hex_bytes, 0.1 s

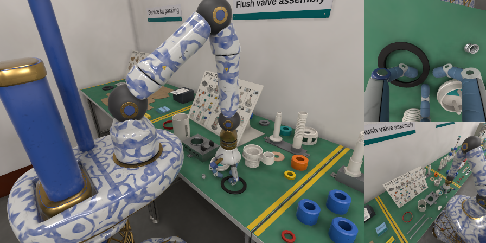R 130 594 663, -1 100 -1, -29 0 96, 34, tips 0 -25 133, 22 12 132, -21 12 132. Base. Camera 593, -4 45 89, 100 8 0

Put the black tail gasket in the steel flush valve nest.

800800800800800800D3C800800800800800800800800800800800800
